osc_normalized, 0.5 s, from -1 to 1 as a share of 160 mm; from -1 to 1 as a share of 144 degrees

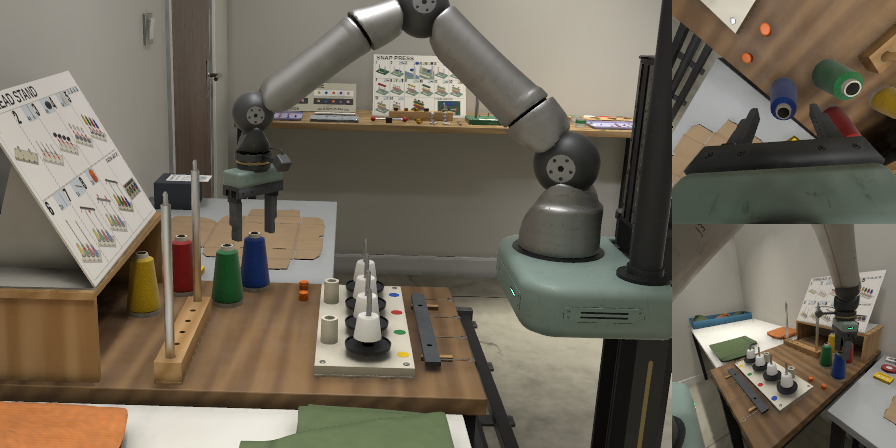R 607 -42 915, 0 0 -100, 67 74 0, 72. Camera 442 1478 1353, 1 -96 -27, -100 -1 2

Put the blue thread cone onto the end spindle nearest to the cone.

[0.000, -0.001, -0.238, 0.000, 0.000, 0.000, -0.32]
